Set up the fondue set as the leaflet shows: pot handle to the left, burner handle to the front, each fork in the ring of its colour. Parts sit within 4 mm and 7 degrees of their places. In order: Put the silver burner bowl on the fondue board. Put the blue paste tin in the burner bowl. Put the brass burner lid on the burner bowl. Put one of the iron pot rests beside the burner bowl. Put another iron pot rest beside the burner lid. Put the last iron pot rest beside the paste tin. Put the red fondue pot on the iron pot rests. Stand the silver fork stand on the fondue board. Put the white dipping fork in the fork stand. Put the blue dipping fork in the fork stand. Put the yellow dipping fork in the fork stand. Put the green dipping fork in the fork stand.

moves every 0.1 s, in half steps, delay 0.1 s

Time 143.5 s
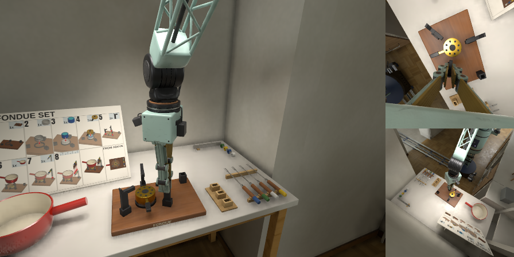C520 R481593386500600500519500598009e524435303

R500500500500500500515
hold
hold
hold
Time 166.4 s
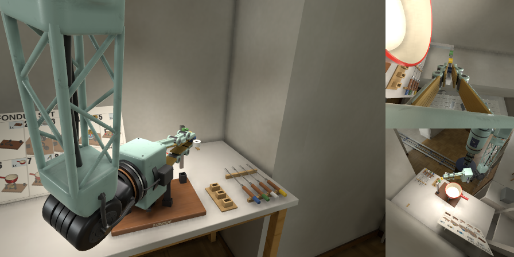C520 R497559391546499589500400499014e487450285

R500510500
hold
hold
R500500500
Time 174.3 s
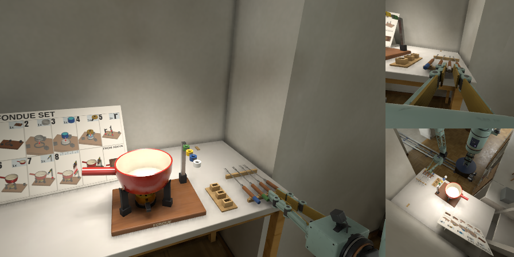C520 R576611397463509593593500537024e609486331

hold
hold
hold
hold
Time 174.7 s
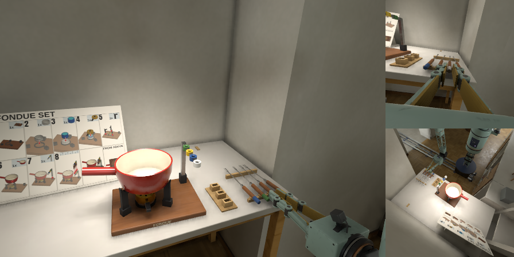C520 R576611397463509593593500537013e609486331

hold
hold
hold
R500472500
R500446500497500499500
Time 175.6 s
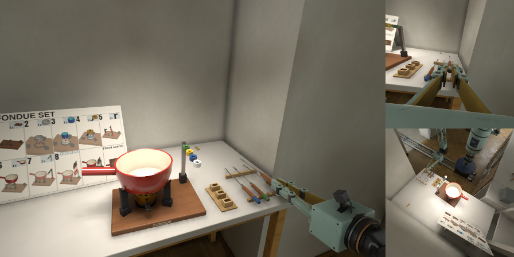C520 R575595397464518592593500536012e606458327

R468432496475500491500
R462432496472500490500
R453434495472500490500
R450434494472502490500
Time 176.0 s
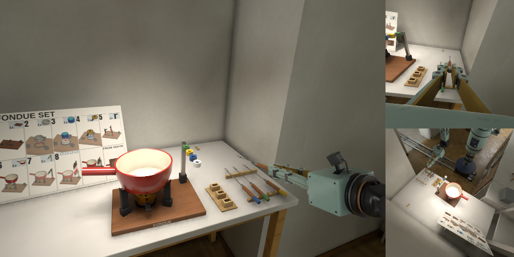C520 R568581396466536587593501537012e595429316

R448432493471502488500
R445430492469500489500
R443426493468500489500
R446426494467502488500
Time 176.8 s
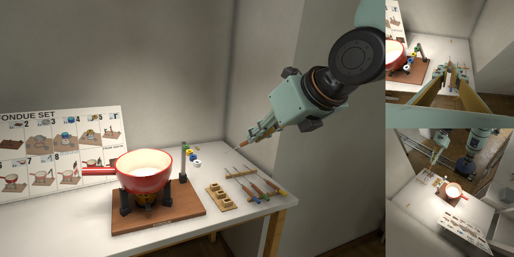C520 R547549394479573565594498533012e573383282

R488458503484506487500
R480454499485506489500
R462446496479502491500
R448436493475500491500
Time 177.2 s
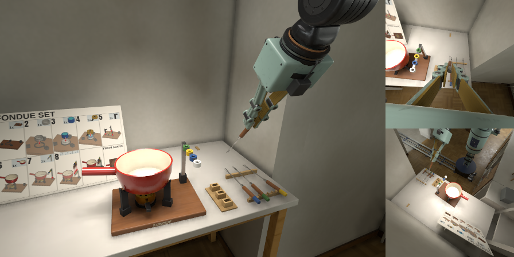C520 R543539394488582555595494530012e568377274

R427430486470498495500
R408430481468496500500
R406426480466494501500
R418424484467496498500
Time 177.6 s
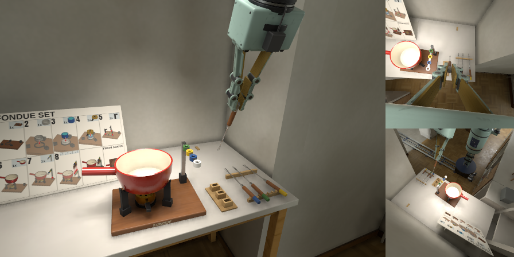C520 R526523390490593535595497532012e561374269

R431424489468498496500
R439430494469500493500
R449438497473500492500
R454452497475500493500
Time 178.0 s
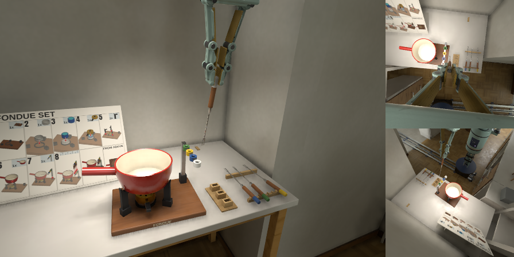C520 R512506387495599513594500533012e553380273

R462478496474500493500
R471508499473500492500
R483534500478500494500
R492546501488500496500
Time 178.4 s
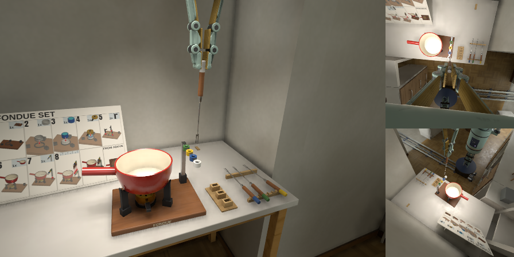C520 R505502386502600496595500533012e546393284

R499542503
R501534502
R502518499
R501508502
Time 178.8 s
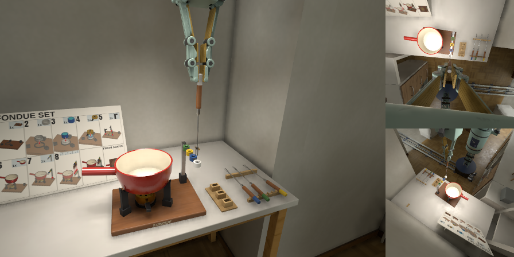C520 R504510386503600492595500533012e545397287

R501502502500500500500
R500502500
hold
hold
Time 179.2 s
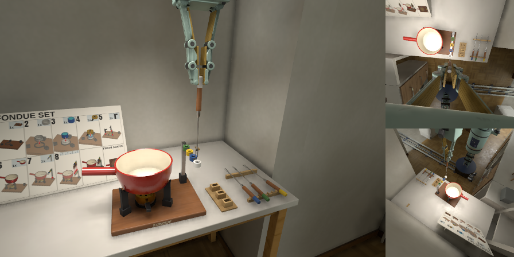C520 R504511386503600492595500533012e545397287

hold
R502502499
R504506498
R504508498
R501508497
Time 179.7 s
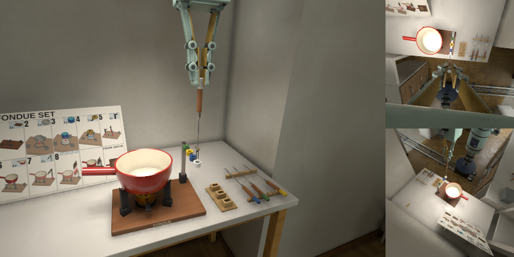C520 R505512386503600492595500533012e545397287

R501508497
R500510500
R500510500
R500510500
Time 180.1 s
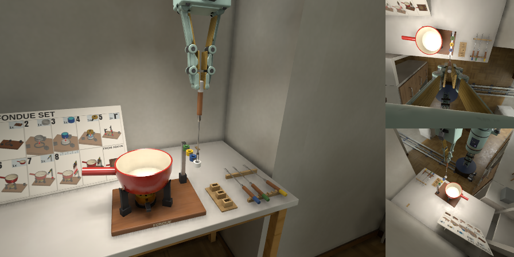C520 R505514386503600492595500533012e545397287

R500508500
R500508500
R500506500
hold
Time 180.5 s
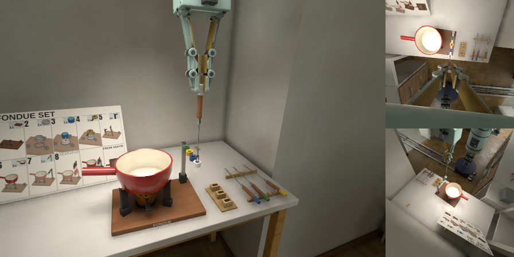C520 R505515386503600492595500533012e545397288

hold
R500526500
R500552500
R500570500
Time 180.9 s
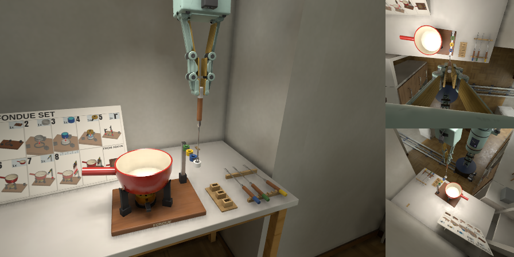C520 R505523386503600491595500533012e544399289

R501568497
R501566497504500500500
R499566498507500501500
R498558496
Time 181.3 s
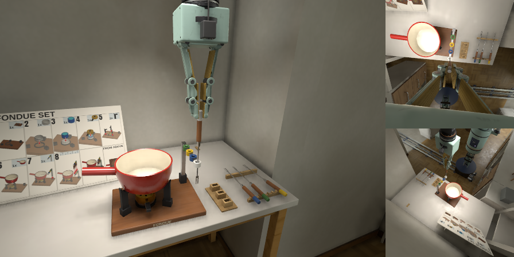C520 R505536385503600493595500533012e543403291

R500548496504500500500
R501532497504500500500
R499520498
R500510500
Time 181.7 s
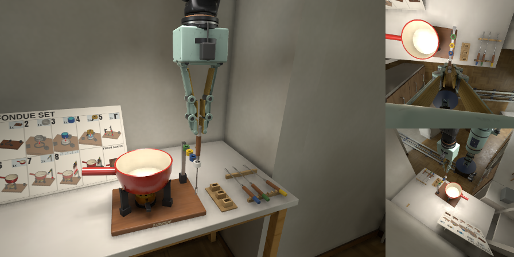C520 R505544385502600496594499533012e542404292

R500506500
hold
hold
hold
R501508502
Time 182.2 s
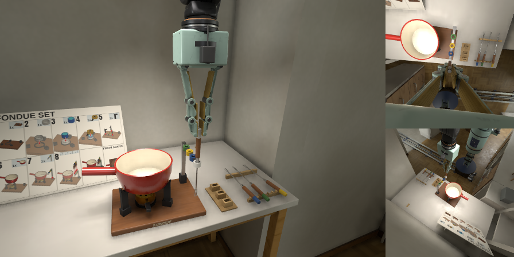C520 R505545385502600496594499533012e542404292

R501516502
R499520503
R500516500
hold
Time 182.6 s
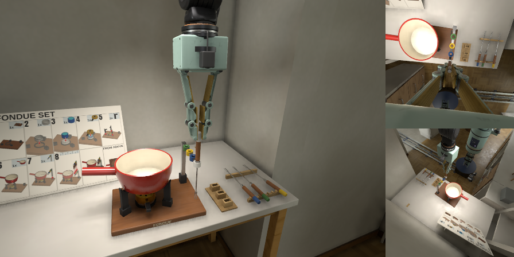C520 R505548385502600495595499533012e542406293

R500504500
hold
hold
R499500498500500500514
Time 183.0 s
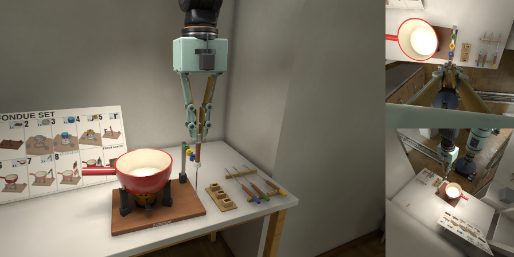C520 R505549385502600496594499533012e542406293

hold
R500500500
hold
hold
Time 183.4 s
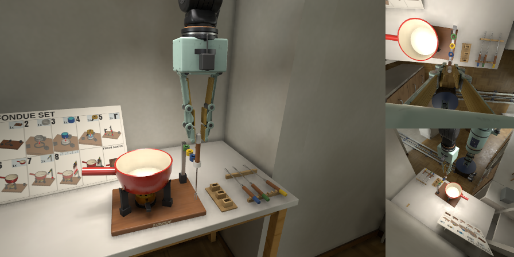C520 R505549385502600496594499533027e542406293

hold
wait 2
R500474500
R501448502503500501500
R505440502513500505500
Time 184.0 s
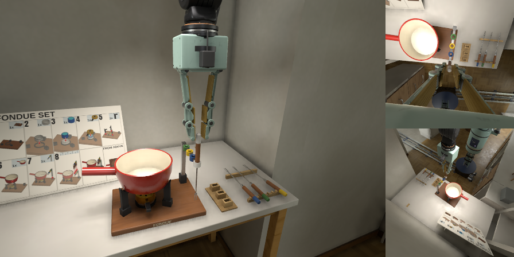C520 R505543385502600497595499533026e543403291

R517456504525500509500
R536484503533500512500
R552510505536498514500
R568534509537500511500
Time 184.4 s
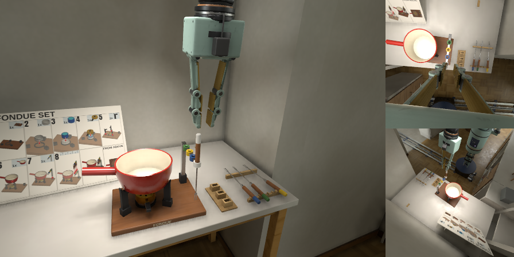C520 R512540386494598518594500533026e551388281

R579542509536500509500
R573536509533500506500
R565530510528502504500
R556528510525502503497
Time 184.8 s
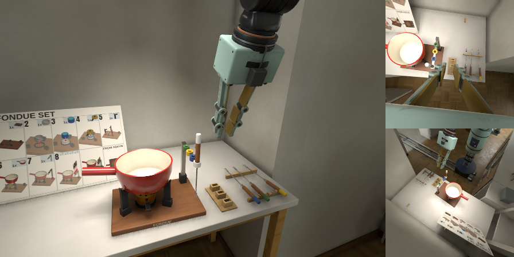C520 R527547389488591541595498532026e559383279

R557534507526500507500
R555540503530500509500
R555544502529496514500
R549546497531494518500
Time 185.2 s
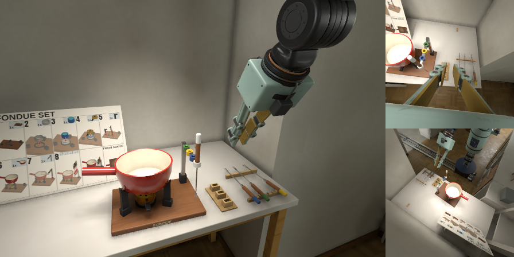C520 R539555390482579559594497533024e567386283

R542550496531494518500
R545552499532496515500
R549554504534498514500
R547556505536500514500
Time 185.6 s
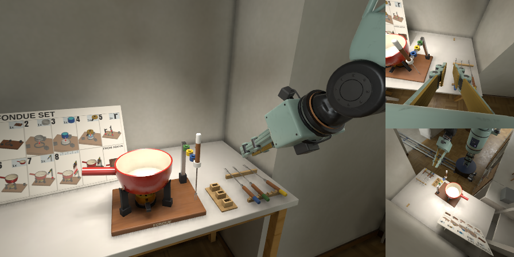C520 R549567389471558576593501535023e576400298

R540558503535500512500
R534558504533498512500
R528558504531498513500
R523558504531500511500
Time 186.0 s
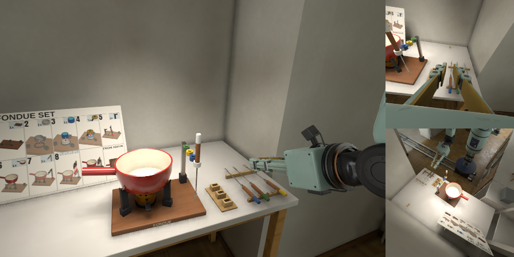C520 R555578390467541585593501536024e584425314

R518558501532500511500
R515560500531500511500
R512560502531500511500
R505556502528498510500
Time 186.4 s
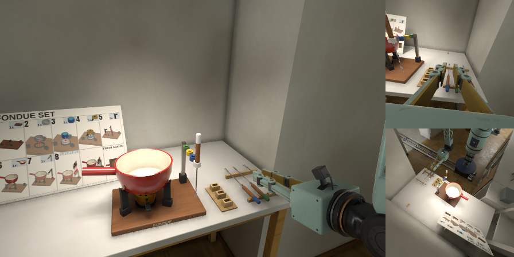C520 R558589390464520591593500537024e588455326

R504556500523500508500
R504544498515500505500
R502530499
R503516501
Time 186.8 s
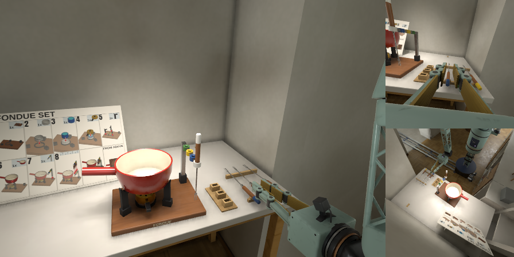C520 R559598390463509592593500537024e590474331

R500510500
hold
hold
hold
R500520500
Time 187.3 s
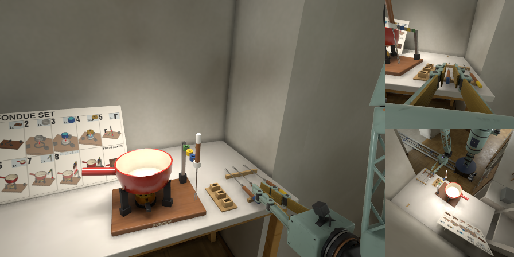C520 R559600390463509592593500537024e590475331

R498538501
R498546501
R500542500
R502534499
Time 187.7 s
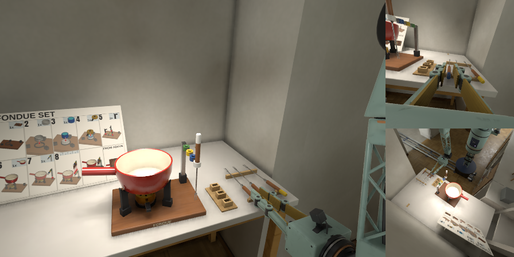C520 R558607390463509592593500537023e590484332

R502524499
R499512498
hold
hold
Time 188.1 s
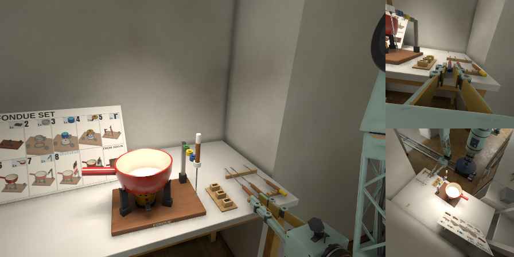C520 R558612390463509592593500537024e590488332

R500500500500500500477
hold
hold
hold
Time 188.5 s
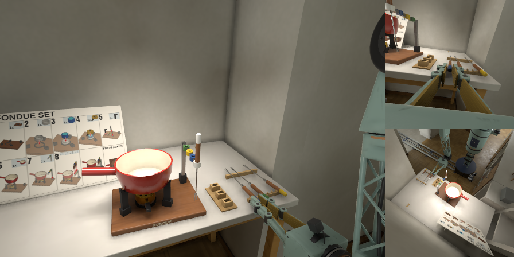C520 R558612390463509592593500537013e590488332

hold
hold
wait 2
R500474500
R500446500497500499500
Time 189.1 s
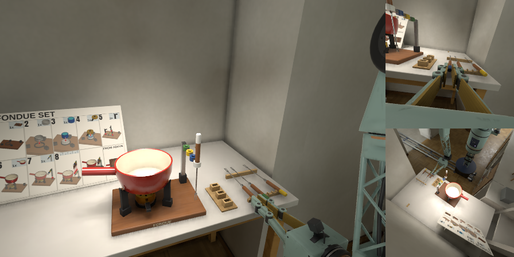C520 R558611390463509592593500537012e590486332

R498430501488500496500
R497430503480500493500
R494430502477500492500
R494430500477500490500
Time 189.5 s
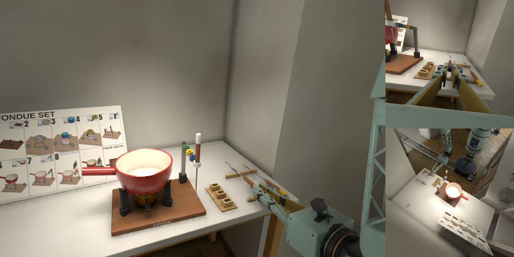C520 R558597390464518592593500537012e588461328

R490430502475500491500
R487430501475500491500
R483432500474500489500
R481430501474502489500
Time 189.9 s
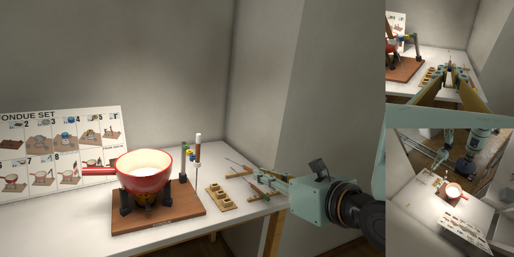C520 R556582390465535587593501537012e584431317

R479430502472502490500
R473428502472502490500
R467428503469500489500
R465424504469502489500
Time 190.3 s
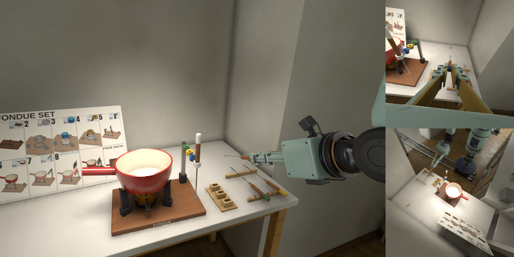C520 R551567391469552579593501536012e578403300

R464420508469504487500
R466420512470504484500
R474420515470508480500
R479426517473510481500
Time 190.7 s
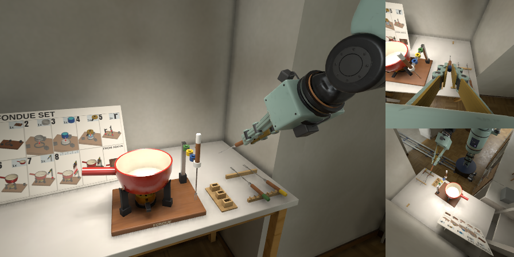C520 R543550393477571567594499534012e571383282

R477440512479506485500
R471454508483502490500
R469460504484502493500
R466460501483500496500
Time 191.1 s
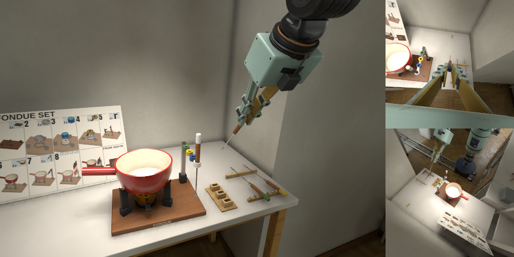C520 R538537395487583555595495531012e566377274

R459464495482498499500
R451468492482496499500
R445462492480496499500
R436444496474498500500
